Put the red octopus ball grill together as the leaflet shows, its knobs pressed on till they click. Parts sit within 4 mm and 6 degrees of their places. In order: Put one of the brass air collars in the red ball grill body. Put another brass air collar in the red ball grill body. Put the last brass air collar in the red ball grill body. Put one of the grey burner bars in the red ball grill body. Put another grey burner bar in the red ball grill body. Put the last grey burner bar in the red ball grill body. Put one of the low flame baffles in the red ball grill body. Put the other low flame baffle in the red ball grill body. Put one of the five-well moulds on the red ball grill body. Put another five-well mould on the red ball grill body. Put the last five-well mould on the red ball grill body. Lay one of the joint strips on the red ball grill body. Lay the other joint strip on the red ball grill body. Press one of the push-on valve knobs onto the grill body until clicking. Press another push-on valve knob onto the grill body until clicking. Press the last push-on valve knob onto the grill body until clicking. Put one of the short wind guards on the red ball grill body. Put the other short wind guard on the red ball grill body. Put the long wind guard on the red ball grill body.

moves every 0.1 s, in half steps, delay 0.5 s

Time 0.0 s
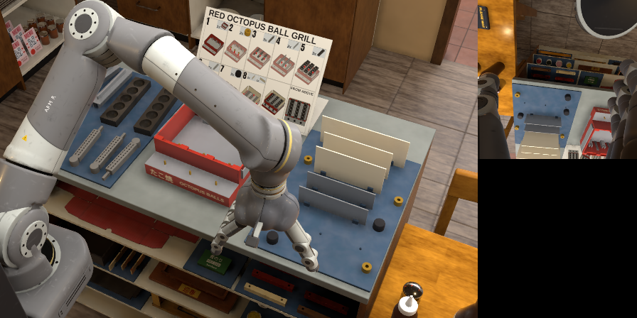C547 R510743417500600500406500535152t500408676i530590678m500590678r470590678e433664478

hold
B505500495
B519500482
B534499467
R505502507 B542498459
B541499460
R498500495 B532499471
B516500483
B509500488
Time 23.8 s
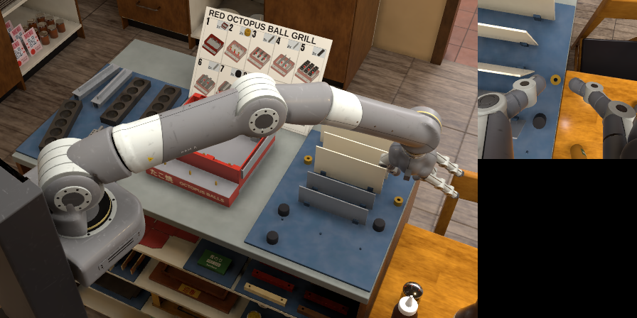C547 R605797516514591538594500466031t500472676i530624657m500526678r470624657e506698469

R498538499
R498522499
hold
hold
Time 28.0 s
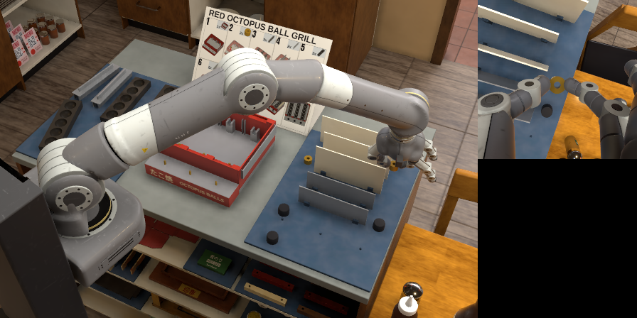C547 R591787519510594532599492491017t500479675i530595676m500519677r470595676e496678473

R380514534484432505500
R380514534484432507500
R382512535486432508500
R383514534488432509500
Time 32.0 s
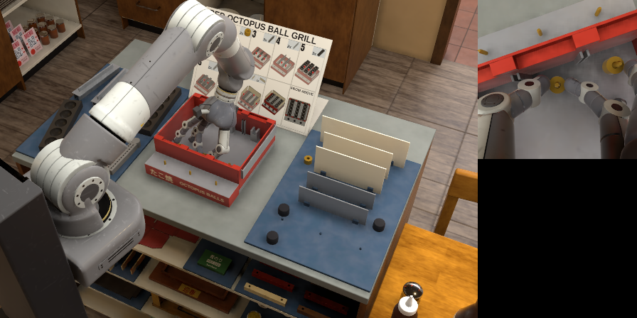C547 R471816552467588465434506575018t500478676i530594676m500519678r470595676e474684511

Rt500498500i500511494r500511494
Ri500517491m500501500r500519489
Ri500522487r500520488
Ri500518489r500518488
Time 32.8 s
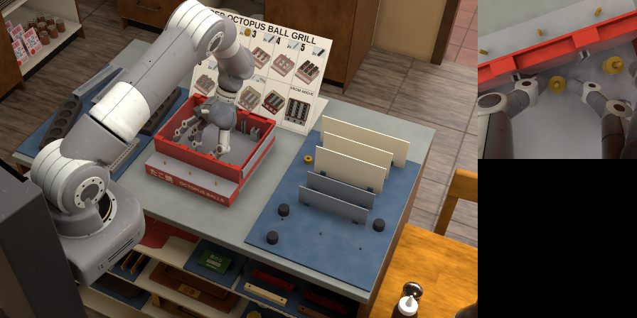C547 R471816552467588465434506575026t500474676i530603672m500523678r470604672e474684511

R500452500i500503497
R506428501499506497500
R516414500496514491500
R532416500493526484500
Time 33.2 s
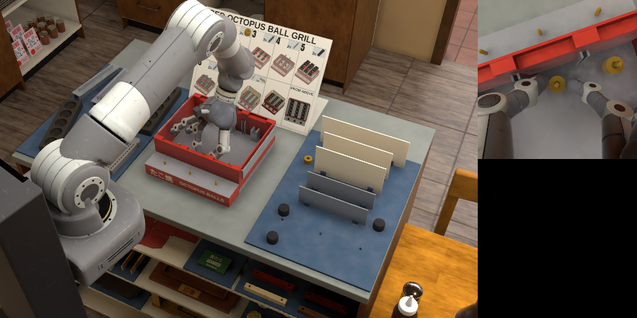C547 R471816552467588465434506575026t500474676i530622660m500524678r470622660e474684511

R546430503491540479500
R557450504490550476500
R563474503488554475500
R564492501489556474500
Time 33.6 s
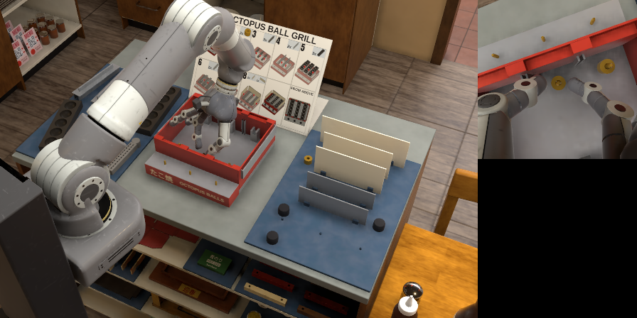C547 R472804552468588466437508578028t500473676i530624657m500524678r470625657e471674507

R563502503492556473500
R561504502491556475500
R563504503493556476500
R563506503496556475500
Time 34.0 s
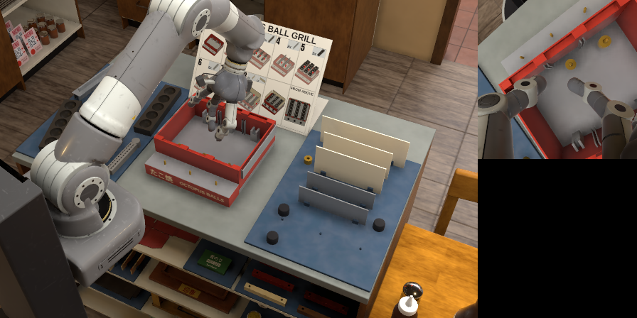C547 R483790553473591470468521592028t500473676i530625657m500524678r470625657e468667504

R563506503497556476500e506506501
R563504503497556476500
R563504503498558478500
R563506503500558479500
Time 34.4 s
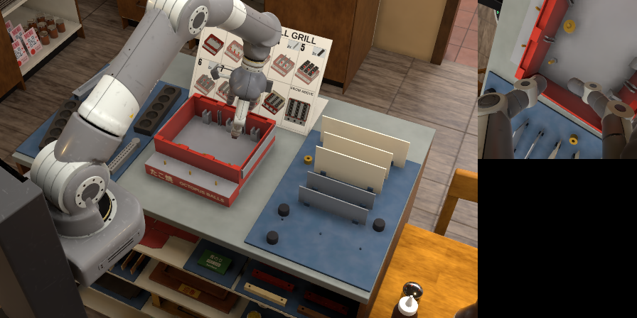C547 R495790553478594473510530595028t500473676i530625657m500524678r470625657e467668505

R561506502501558478500
R563504503503558479500
R563504503503558481500
R564508501503560481500
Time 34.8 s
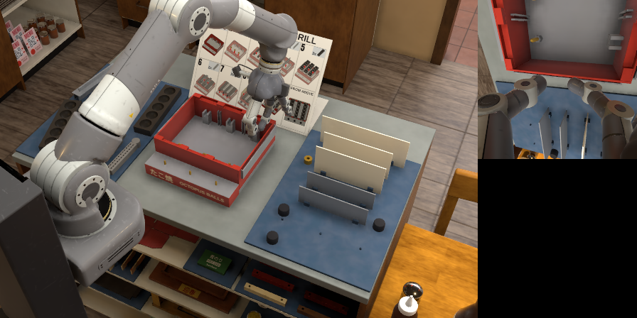C547 R510792554485596478555527579028t500473676i530625657m500524678r470625657e468670506

R563510503505560482500
R560518503507558483500
R558528502506556485500
R547540501505544487500
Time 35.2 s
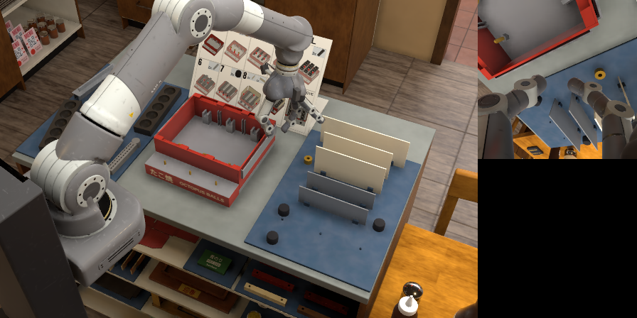C547 R524793555491598484588515545028t500473676i530625657m500524678r470625657e469673508

R530546500505526491500
R513536501503512495500
R505516498
R498504499
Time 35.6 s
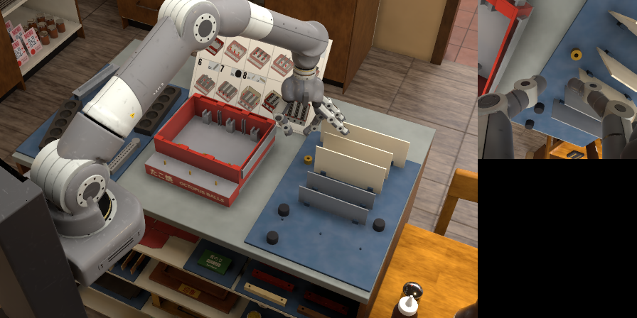C547 R538795556498599490600502500028t500473676i530625657m500524678r470625657e472679510

hold
hold
R500518500
R499538502
